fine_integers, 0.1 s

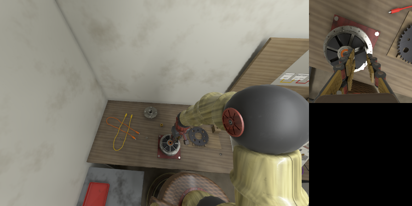R 356 176 144, -1 1 -100, 62 -78 -1, 26. Base. Camera 42 217 973, 53 20 -82, 35 -94 0
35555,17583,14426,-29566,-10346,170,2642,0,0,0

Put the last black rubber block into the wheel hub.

35562,17520,13814,-29639,-10370,168,24,0,2,0
